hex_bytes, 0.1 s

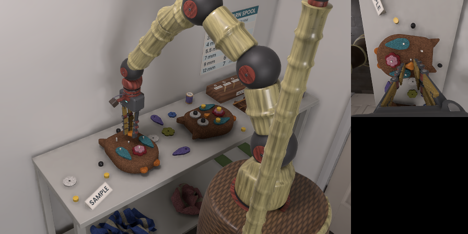R -102 967 1216, 0 100 0, -69 0 72, 26. Base. Camera 1085, 4 59 81, 100 -7 0

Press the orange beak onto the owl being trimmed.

8107FB825800800800FF4800800800
